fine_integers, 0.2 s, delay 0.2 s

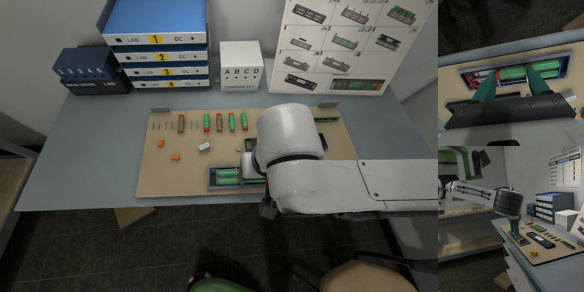R 630 153 51, 1 -2 -100, -34 94 -2, 64. Base. Head 18 65. Camera 500 214 472, 40 13 -91, 31 -95 0
63007,15315,5092,-5489,30906,-390,6446,0,0,0,3167,11341

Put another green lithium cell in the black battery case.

63042,15232,4463,-5493,30961,-103,6146,1,5,4,3164,11340
